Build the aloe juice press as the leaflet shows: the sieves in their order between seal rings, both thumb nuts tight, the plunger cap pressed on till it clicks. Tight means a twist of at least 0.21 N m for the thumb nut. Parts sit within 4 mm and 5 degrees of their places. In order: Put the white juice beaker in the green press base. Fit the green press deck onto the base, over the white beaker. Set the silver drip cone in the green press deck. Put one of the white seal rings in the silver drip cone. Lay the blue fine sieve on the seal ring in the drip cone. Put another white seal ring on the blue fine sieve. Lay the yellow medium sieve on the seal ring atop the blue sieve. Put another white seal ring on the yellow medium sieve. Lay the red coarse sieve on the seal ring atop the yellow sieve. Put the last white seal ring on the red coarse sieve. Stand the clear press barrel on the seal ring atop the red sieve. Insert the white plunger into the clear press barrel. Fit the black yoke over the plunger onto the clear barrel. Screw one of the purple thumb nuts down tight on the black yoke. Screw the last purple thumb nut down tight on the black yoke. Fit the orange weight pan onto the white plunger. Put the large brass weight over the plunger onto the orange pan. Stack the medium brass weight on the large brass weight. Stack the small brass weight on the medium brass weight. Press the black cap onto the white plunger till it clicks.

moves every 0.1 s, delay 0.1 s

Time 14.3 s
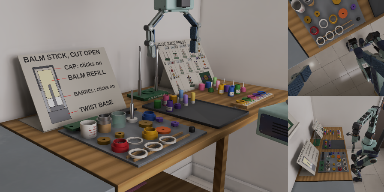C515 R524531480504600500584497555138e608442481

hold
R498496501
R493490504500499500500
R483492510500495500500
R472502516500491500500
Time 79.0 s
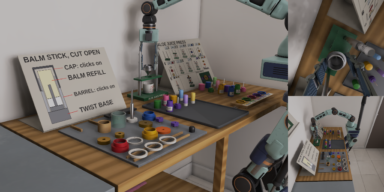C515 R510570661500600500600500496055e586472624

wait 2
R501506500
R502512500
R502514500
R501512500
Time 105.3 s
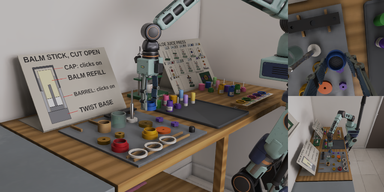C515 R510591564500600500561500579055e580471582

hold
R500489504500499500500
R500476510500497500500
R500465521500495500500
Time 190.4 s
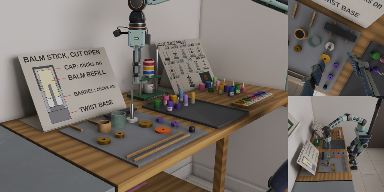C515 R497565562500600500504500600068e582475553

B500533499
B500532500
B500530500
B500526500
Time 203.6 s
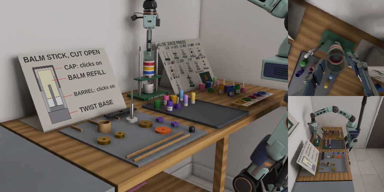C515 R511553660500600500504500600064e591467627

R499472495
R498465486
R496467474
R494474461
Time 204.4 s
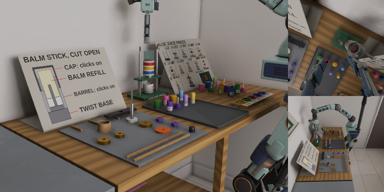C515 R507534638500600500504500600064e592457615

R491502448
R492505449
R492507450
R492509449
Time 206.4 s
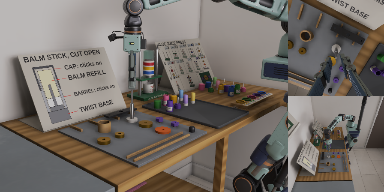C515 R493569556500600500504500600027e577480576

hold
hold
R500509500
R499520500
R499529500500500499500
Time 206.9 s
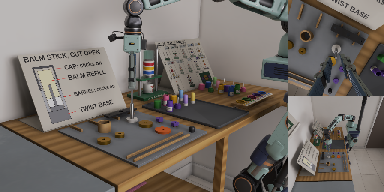C515 R493570556499600500504500600027e577481577

R499531500
R500532500
R500529500
R500521500
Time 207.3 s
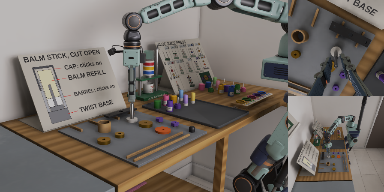C515 R493584557501600500504500600027e575489576

R500513500
R500506500
hold
R500500500
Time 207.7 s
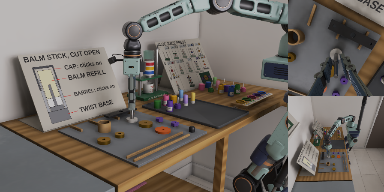C515 R493590556500600500504500600027e574492576

hold
R500500500500500500482
hold
hold
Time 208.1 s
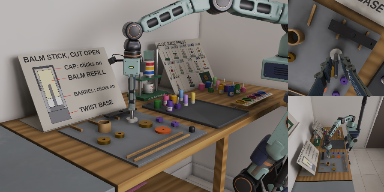C515 R493590556500600500504500600022e574492576

hold
hold
hold
R500499500
R500492500
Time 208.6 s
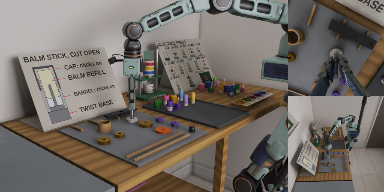C515 R493590556500600500504500600013e574492576

R500484500
R500479500
R500478500
R500483500
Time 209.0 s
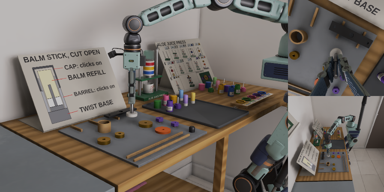C515 R493583556500600500504500600013e575489576

R500488500
hold
R500498500
hold
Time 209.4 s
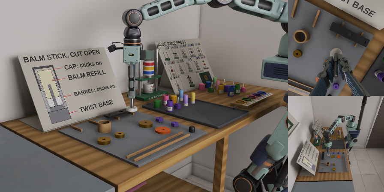C515 R493579556500600500504500600013e575486576

hold
R501489503
R502476507
R503464516500501500500
R504460525500502500500
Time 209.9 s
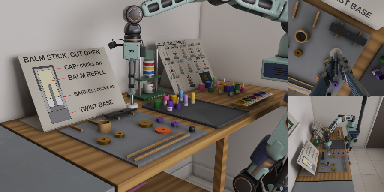C515 R493574558500600500504500600013e576482577

R505460534500502500500
R507462537500502499500
R507465539500502499500
R507467542500502500500
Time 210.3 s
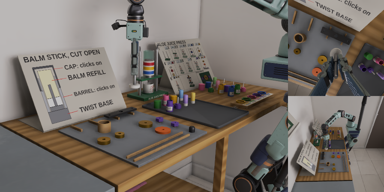C515 R496557571500600500507500600013e581469585

R508469544500503500500
R508471544
R508473543501502499500
R508474545501503499500
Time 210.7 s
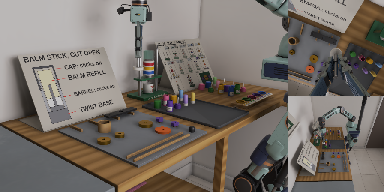C515 R499543590499600499510501599013e586460594

R507474547
R507477546500502500500
R508478546500503500500
R509479548500503500500
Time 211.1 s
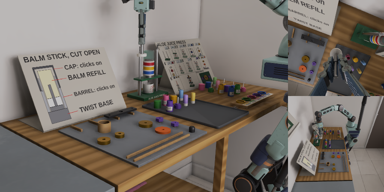C515 R502532611500600500514500599013e590456603

R508481550500502500500
R508483550500502500500
R508487550501502499500
R509489551501502500500
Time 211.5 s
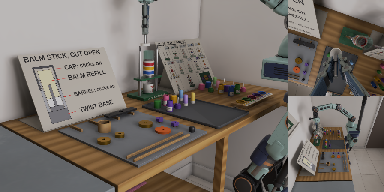C515 R506523632500600499517501598013e592456612

R508497550500502500500
R508503548500502500500
R505516535
R503523522501501500500
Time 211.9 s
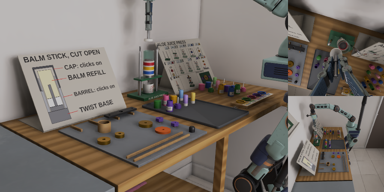C515 R510521654500600499520501598013e591463622

R501522509
R501516502
R500508500
R500501500
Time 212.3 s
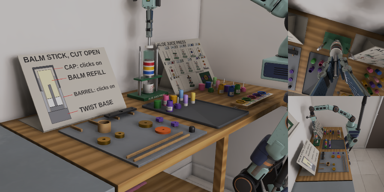C515 R511531660500600500521500598013e591464625

hold
hold
hold
R500504501
R500509501
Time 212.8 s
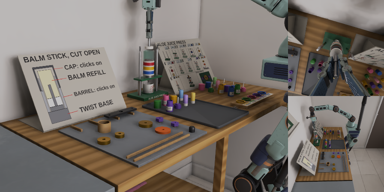C515 R511531660500600500521500598013e591464625

R500513500
R500514500
R500518500
R500523500
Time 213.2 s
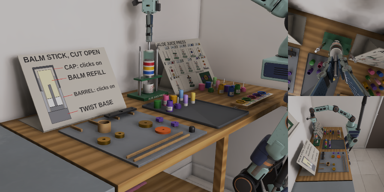C515 R511536660500600500521500598013e591464625

R500519500
R500512500
R500506500
hold
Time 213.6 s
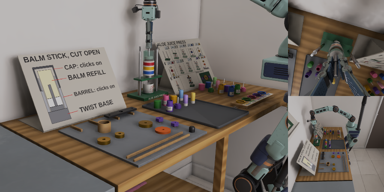C515 R511544660500600500521500598013e591465625

hold
R500500500500500500515
R500500500500500500508
hold
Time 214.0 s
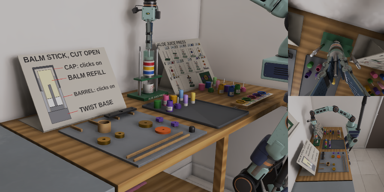C515 R511544660500600500521500598016e591465625

R500500500
R500494500
R500482500
R500469500
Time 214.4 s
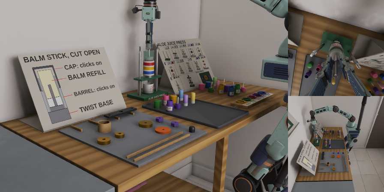C515 R511544660500600500521500598021e591465625

R500460500
R500462499500499500500
R501472499500498500500
R501483499500494499500
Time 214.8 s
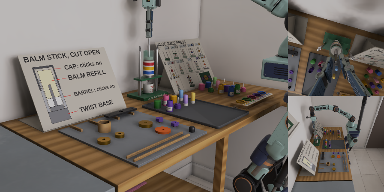C515 R511528660499600500521500598021e591464625

R500491499500488499500
R500495498500484500500
R501495498500482500500
R501494498500482500500
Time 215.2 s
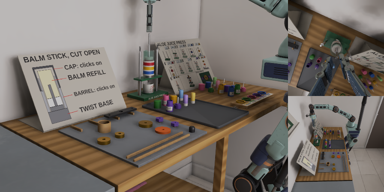C515 R511523660500600500505500600021e591465625

R500496498500482500500
R500496497500482500523
R501496497500482500500
R500496497500481500500
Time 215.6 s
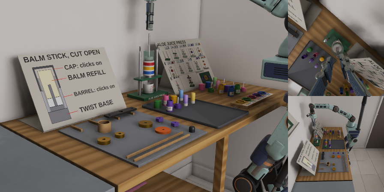C515 R511521659500600500477500597021e591465625

R500496497500482500500
R501496497500482500500
R501496497500482500500
R501496496500482500500
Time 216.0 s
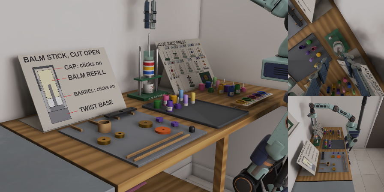C515 R511519657500600500450500587044e591464625

R500496495500483500500
R501497496500486500500
R501498496500489500500
R501501496500492500500
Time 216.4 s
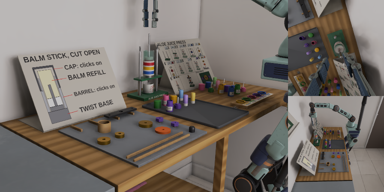C515 R511517656500600500430500571044e592462624

R500505495
R500505496
R500503498
hold
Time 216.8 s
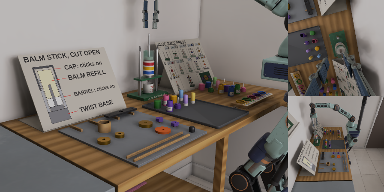C515 R512519654500600500425500566044e593460624

hold
B498502500
B492507500
B483514499
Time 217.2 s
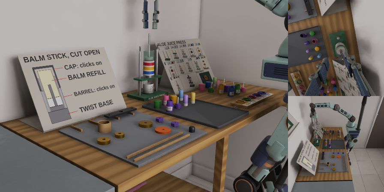C515 R512519653500600500425500566044e594460623

B475521499
B469526498
B464530498
B461533498
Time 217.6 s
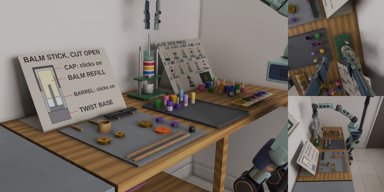C515 R514519641500600499425500567044e595460611

B461533498
B463531498
B467528499
B472524499
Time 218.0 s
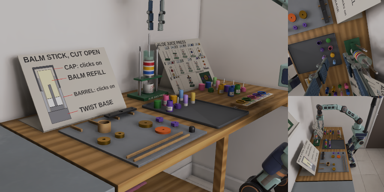C515 R517519620500600500426500567044e599460589

B480517499
B488510499
B495504500
B500504500
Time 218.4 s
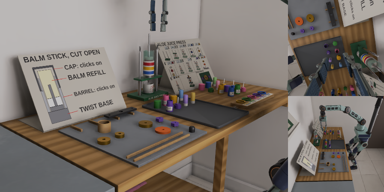C515 R519519608500600500426500567044e601460577

B501508500
B500514500
B499520500
B499524500
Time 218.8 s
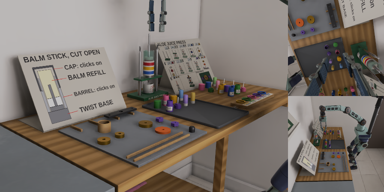C515 R517519606500600500426500567044e598460574

B500528500
B500532500
B500534500
R500500499 B500535500
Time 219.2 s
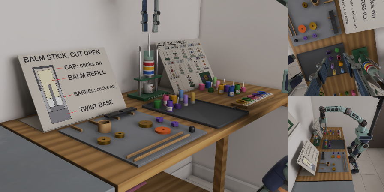C515 R509519596500600500426500567044e590460565

B500536500
B500535500
B500533500
B500531500
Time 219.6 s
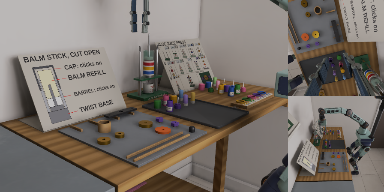C515 R498519584500600500426500567044e580460553

B500528500
B500525500
B500520500
B500516500
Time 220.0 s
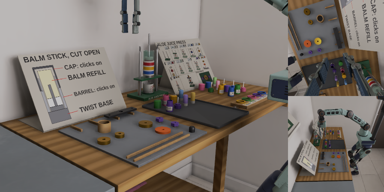C515 R489519575500600500426500567044e571460544

B500510500
B500504500
hold
hold
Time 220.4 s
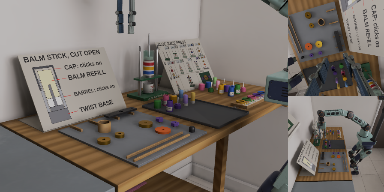C515 R486519572500600500426500567044e568460541

hold
hold
R499506500
R498516501
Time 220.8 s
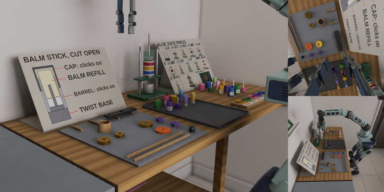C515 R486519572500600500426500567044e568460541

R497531502
R496544502
R495551502
R495553502
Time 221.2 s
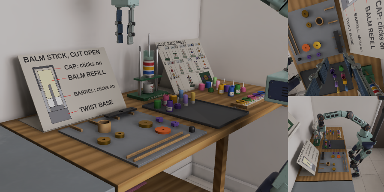C515 R485532572500600500426501567044e567461542

R495553501
R496553501
R496554501
R495553502
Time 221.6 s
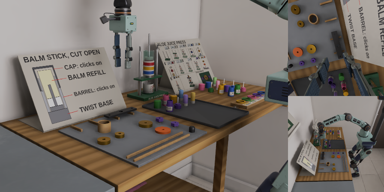C515 R483556573501600499426501567044e564468544

R496554502
R496552502
R497548501
R498542501
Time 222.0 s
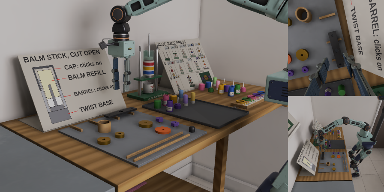C515 R482579574500600499426501567044e560480546

R499530500
R499518500
R499508500
hold
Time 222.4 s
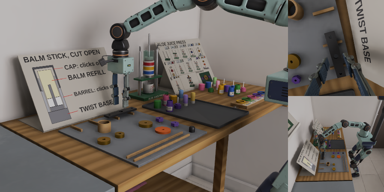C515 R481593574500600499426501567044e557488547

hold
hold
R501508500
R502517500
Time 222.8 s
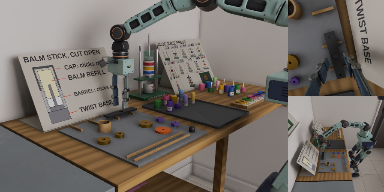C515 R481594574500600500426500567044e557489547

R502518500
R500512500501501500500
R500506500
R500502500500500500500
